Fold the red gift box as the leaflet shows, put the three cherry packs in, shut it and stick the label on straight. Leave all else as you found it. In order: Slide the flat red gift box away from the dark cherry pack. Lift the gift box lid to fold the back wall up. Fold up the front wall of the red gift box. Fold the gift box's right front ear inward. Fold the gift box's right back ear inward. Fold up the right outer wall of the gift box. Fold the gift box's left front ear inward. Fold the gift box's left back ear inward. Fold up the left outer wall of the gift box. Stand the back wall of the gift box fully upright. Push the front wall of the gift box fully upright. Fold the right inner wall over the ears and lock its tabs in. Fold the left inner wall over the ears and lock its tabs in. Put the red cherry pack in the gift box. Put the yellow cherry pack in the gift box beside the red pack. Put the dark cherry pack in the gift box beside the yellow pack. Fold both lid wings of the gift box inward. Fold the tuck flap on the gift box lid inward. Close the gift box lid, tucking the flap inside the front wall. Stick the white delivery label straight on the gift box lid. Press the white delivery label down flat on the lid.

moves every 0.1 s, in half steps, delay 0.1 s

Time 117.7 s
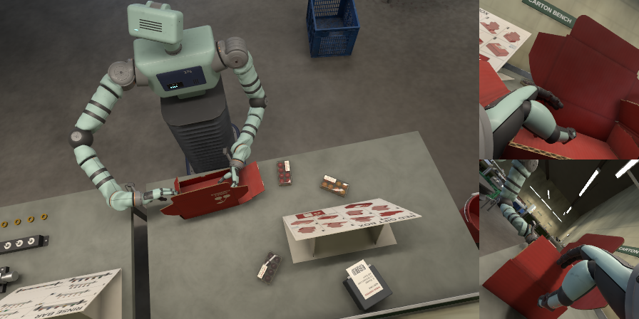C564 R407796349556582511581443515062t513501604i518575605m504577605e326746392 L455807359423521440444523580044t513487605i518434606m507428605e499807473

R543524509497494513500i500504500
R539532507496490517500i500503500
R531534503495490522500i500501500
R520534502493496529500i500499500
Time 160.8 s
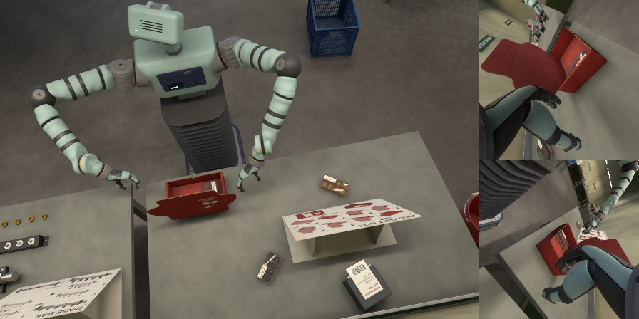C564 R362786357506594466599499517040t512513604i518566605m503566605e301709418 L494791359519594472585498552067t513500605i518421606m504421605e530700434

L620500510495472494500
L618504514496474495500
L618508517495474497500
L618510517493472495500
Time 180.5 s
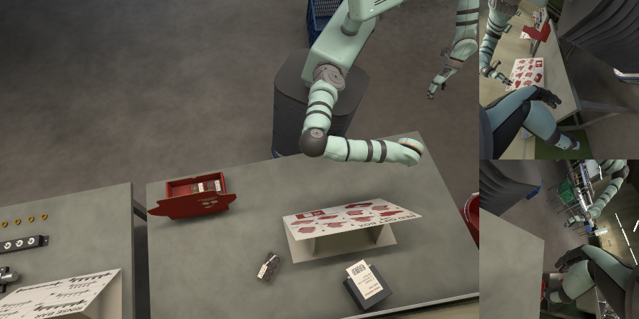C564 R637761367529594482553500585040t512513604i518566605m503566605e541715361 L694786457520594472582500557067t512500605i518422606m503421605e691692530

Re504536492
Re501542492
Re505550491
Re508556491 Le500500497
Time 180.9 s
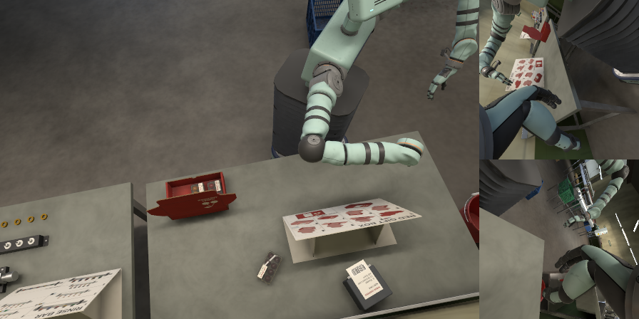C564 R636761367529594482553500585040t512513604i518566605m503566605e541723359 L694786457520594472582500557067t512500605i518422606m503421605e691692530

Re509562492
R497496503t500498500i500501500m500502500e513570494
R472498494499506498500t500493500i500507500m500507500e485552504
R440500484499514498500t500487500i500512500m500513500e440514518
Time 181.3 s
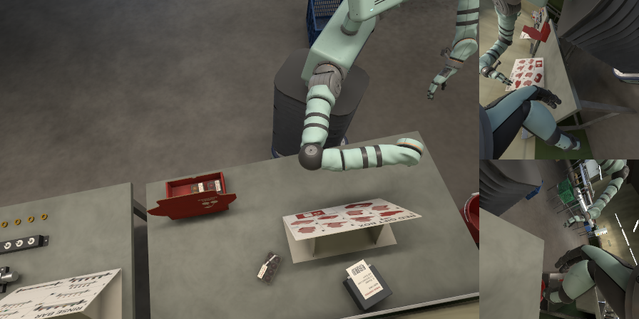C564 R636761367529594482554499584042t512512604i518566605m503566605e540736359 L694786457520594472582500557067t512500605i518422606m503421605e691692529

R415500479499520498500t500485500i500515500m500515500e416508530
R399500474499524498500e409526541
R391500471497526500500e408542549
R385502467497528500500
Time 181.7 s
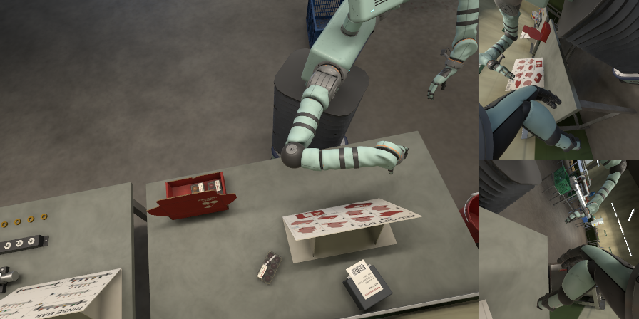C564 R613762360527593476569499573073t512497604i518582605m503582606e520742368 L694786457520594472582500557067t512500605i518422606m503421605e691692530

R384502466497528500500
R382502467497528500500
R382502467497528500500
R382502467497528500500
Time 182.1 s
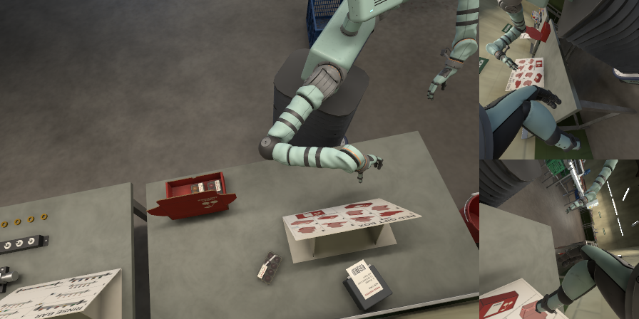C564 R590763353523592470581499558074t512496604i518582605m503583605e503752384 L694786457520594472582500557067t512500605i518422606m503421605e691692529

R385502467497530500500
R387504466497530500500
R387508463496530498500
R387514461496532498500
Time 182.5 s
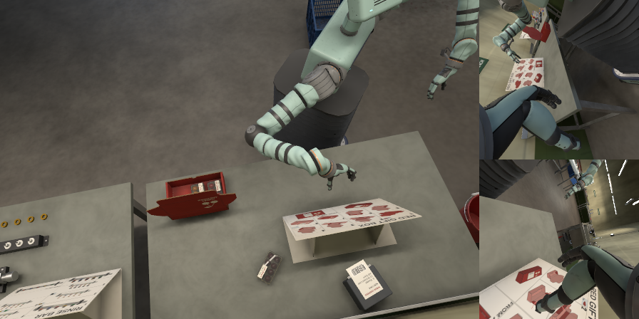C564 R561765343516591462593498536074t512496604i518582605m503583605e493756400 L694786457520594472582500557067t512500605i518422606m503421605e691692529

R390518458496532498500
R391522455493532498500
R392524454493534498500
R392526454495536497500
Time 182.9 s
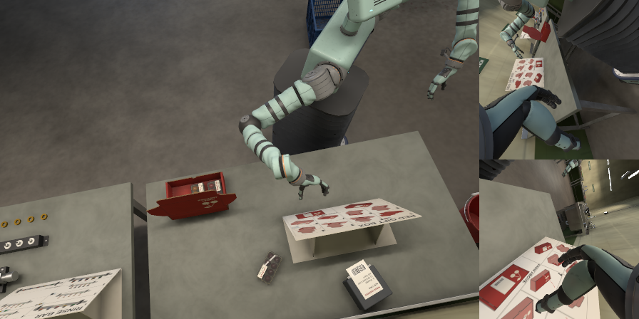C564 R539769334509590457599498515074t512496604i518582605m503583605e489758410 L694786457520594472582500557067t512500605i518422606m503421605e691692529

R395528454495536497500
R394528453493534498500
R397530450493534498500
R402532446493536498500
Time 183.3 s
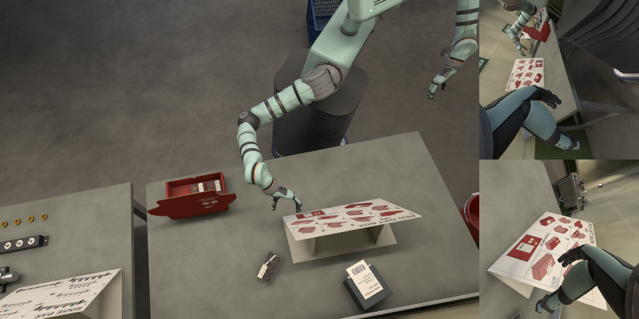C564 R515775324499588452599495488074t512496604i518582605m503583605e489760413 L694786457520594472582500557067t512500605i518422606m503421605e691692529

R419536432492536499500
R445542414493534504500
R480548400495528507500
R516548394495522509500
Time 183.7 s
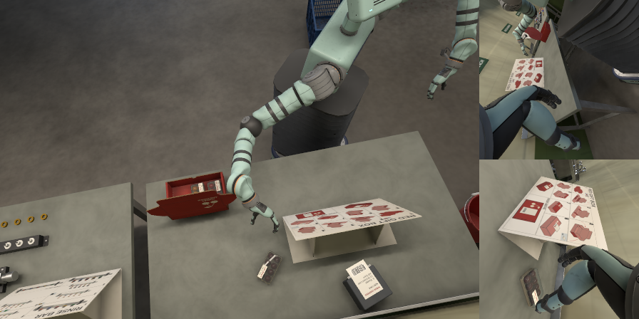C564 R498784307486586451593494464074t512496604i518582605m503583605e494762402 L694786457520594472582500557067t512500605i518422606m503421605e691692529

R535542401495518509500
R539532419496514508500
R531522441498508507500
R523514458497506505500
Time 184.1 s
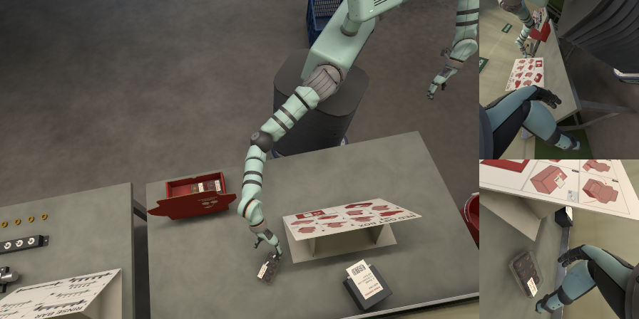C564 R504794288475584452588499453074t512496604i518582605m503583605e504763388 L694786457520594472582500557067t512500605i518422606m503421605e691692529

R515506475
hold
hold
hold
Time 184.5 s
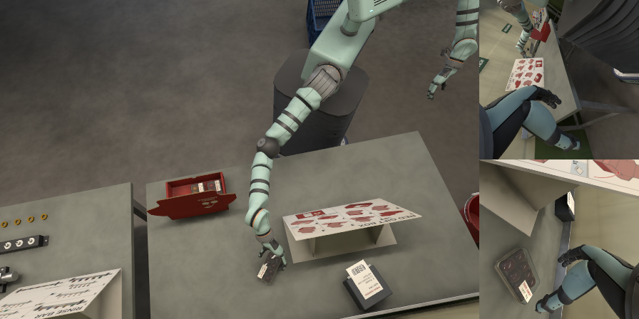C564 R506796283473583451587500451074t512496604i518582605m503583605e507763385 L694786457520594472582500557067t512500605i518422606m503421605e691692529

hold
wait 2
R503496503
hold
hold
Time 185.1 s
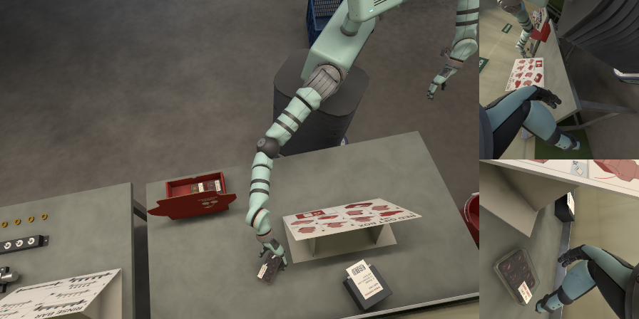C564 R506796283473583451587500451074t512496604i518582605m503583605e507763385 L694786457520594472582500557067t512500605i518422606m503421605e691692529

R500498503
R503516500t501495499i500505500m500506500
R506536498500502500500
R504554492
R501564489500502500500i500501500
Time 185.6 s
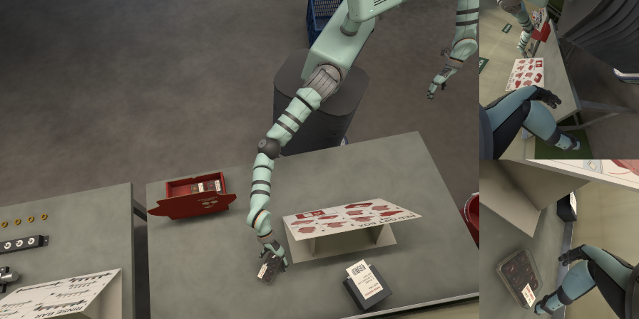C564 R507804282472583452587500450081t513492604i518588605m503588606e510766384 L694786457520594472582500557067t512500605i518422606m503421605e691692529

R496554485
R492540484t500499500
R490526488
R494516492
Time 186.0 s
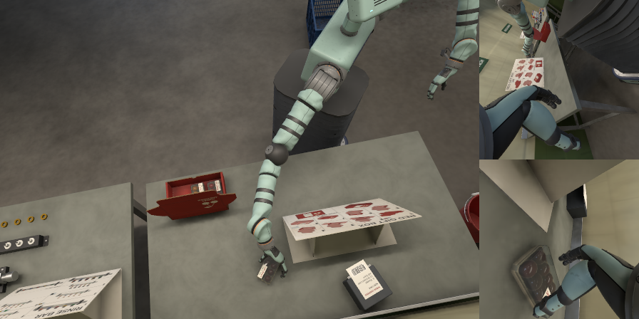C564 R506814278472583452587500450081t513491603i518588605m503588605e518766377 L694786457520594472582500557067t512500605i518422606m503421605e691692529

hold
R498498501
hold
hold
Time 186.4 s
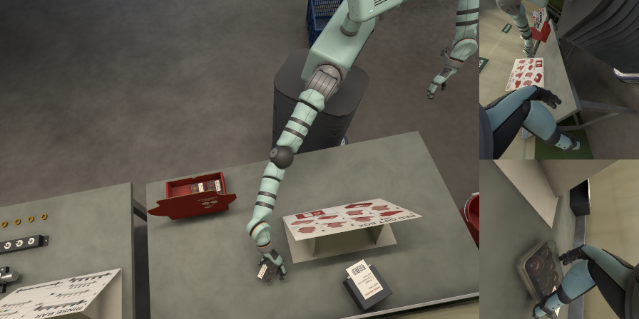C564 R505816277472583452586500450081t513491604i518588605m503588605e520764375 L694786457520594472582500557067t512500605i518422606m503421605e691692529

Rt500506501i500497501m500498500
Rt500508501i500495501m500496500
Rt500508501m500496500
Rt500506500i500497500m500495500
Rt499504500i500497500m500495500
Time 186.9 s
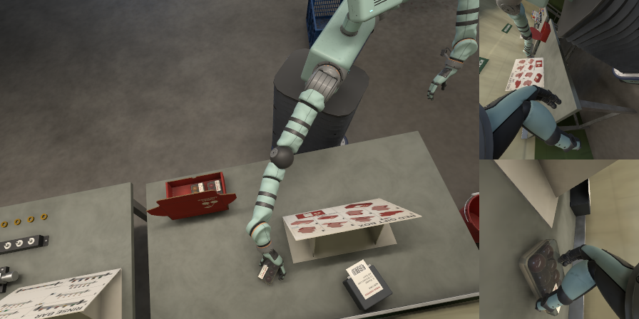C564 R505816277472583452586500450070t513500605i518582606m503583605e520764375 L694786457520594472582500557067t512500605i518422606m503421605e691692529

Rt499504500i500497500m500495500
Rt500505500i500497500m500495500
Rt500505500i500497500m500495500
Rt500505500m500495500
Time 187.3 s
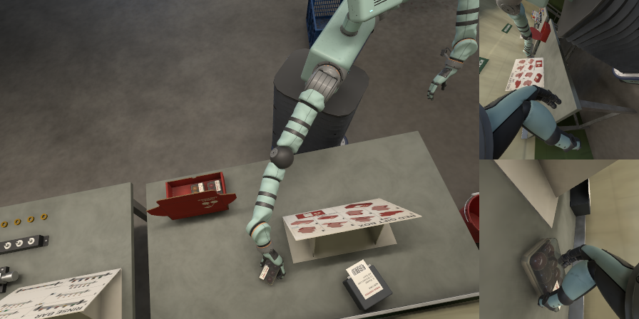C564 R505816277472583452586500450062t513504605i518578606m503578605e520764375 L694786457520594472582500557067t512500605i518422606m503421605e691692529

Rt500505500i500497500m500495500
Rt500499500m500500499
Rt500499500i500497500m500501500
Rt500502500i500501500m500499500
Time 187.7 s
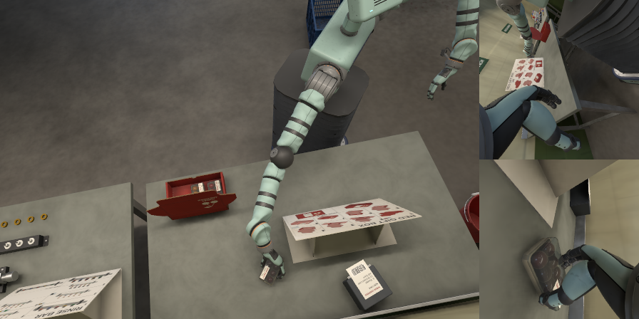C564 R505816277472583452586500450060t513504604i518576606m503577605e520764375 L694786457520594472582500557067t512500605i518422606m503421605e691692529

Rt500507500i500499500m500497500
Rt500512500i500496500m500496500
Rt500512500i500494500m500496500
R501490504i500494500m500495499
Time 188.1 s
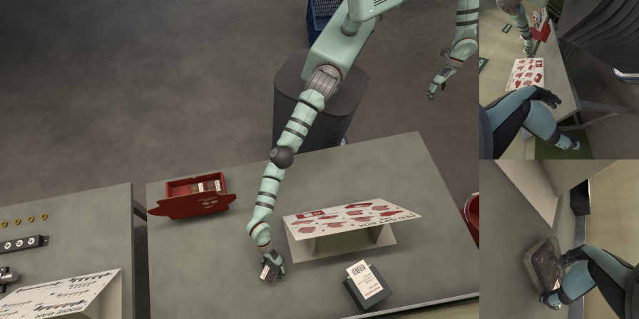C564 R505816277472583452586500450057t513507605i518576606m503577605e520764375 L694786457520594472582500557067t512500605i518422606m503421605e691692529

R505462512
R506430523e453510544
R502404540502494499500m500495500e441494548
R492390553504486499500e437470546
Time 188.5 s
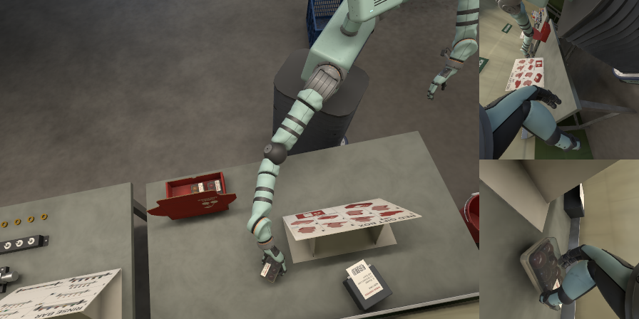C564 R506803281473583452587500451057t513506605i518576606m503576605e510765383 L694786457520594472582500557067t512500605i518422606m503421605e691692529

R475394567507476499500
R461406579510468500500
R466416590510460500500
R480424599507456499500
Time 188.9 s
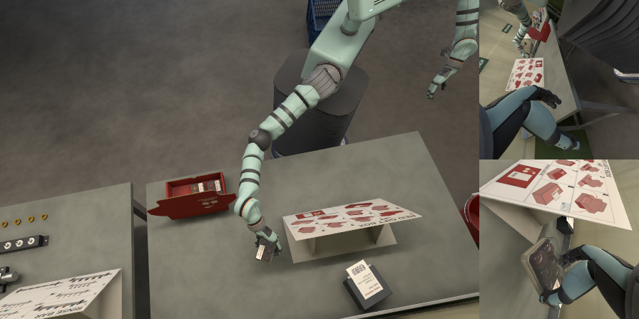C564 R500783298483586452596503472057t513506605i518576606m503576605e496754393 L694786457520594472582500557067t512500605i518422606m503421605e691692529

R507436606502454499500
R532448611497454500500e462496573
R549458610496456498500
R561466605495456497500
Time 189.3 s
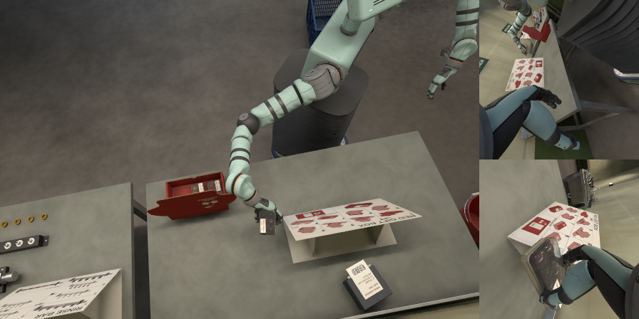C564 R508771324501585448600504509057t513506605i518576605m503576605e487751409 L694786457520594472582500557067t512500605i518422606m503421605e691692529

R573474598496454495500
R584480589499452496500
R592486580499452496500
R598490572499452496500e503512503
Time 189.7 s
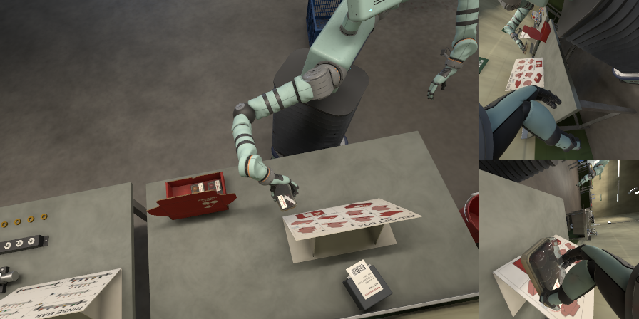C564 R525768341518584449592503538057t513506605i518576605m503576605e484752418 L694786457520594472582500557067t512500605i518422606m503421605e691692529

R601492570499450496500e507514489
R604492570502450496500
R604492570502452496500
R600492568501452494500
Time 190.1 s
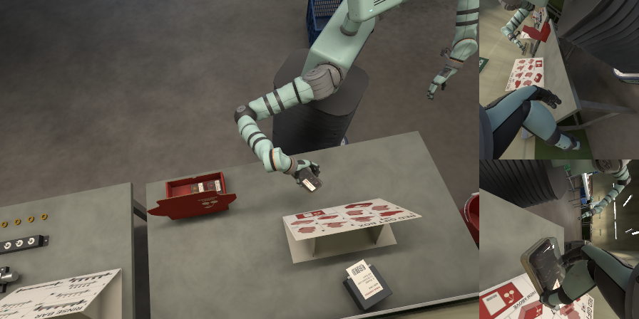C564 R551767358538584461570501571057t513506605i518576605m503576605e486754415 L694786457520594472582500557067t512500605i518422606m503421605e691692529

R592492562501456494500
R576494552500464497500
R544494531500478497500
R515494511
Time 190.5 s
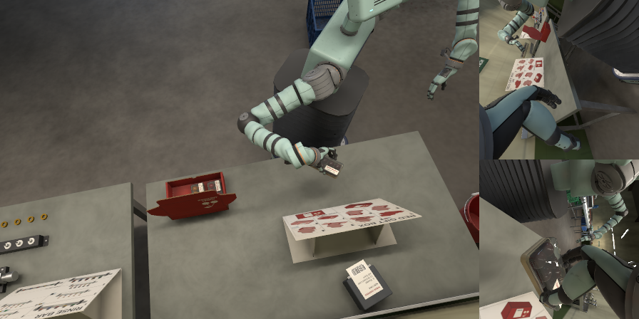C564 R565766367547583470553500585057t513506605i518576605m503576605e489755408 L694786457520594472582500557067t512500605i518422606m503421605e691692529

hold
hold
hold
B496496496
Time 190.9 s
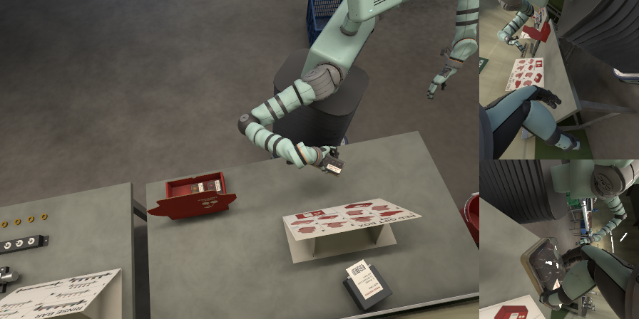C564 R564766367547583471553500585057t513506605i518576605m503576605e489755408 L694786457520594472582500557067t512500605i518422606m503421605e691692529

B489489490
B481482482
B474476475
B468470469
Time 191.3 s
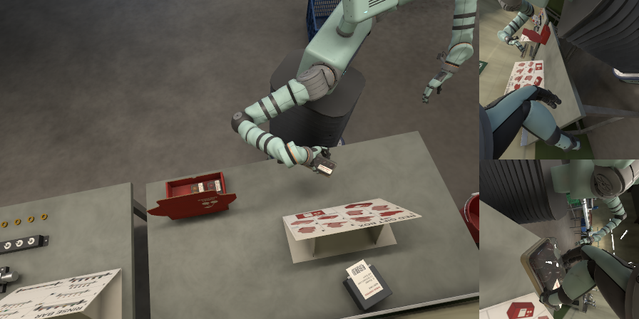C564 R549766366546583468557500582057t513506605i518576605m503576605e474755411 L682787450518594471585500553067t512500605i518422606m503421605e683692522

B462464465
B457460461
B454458457
B452456454
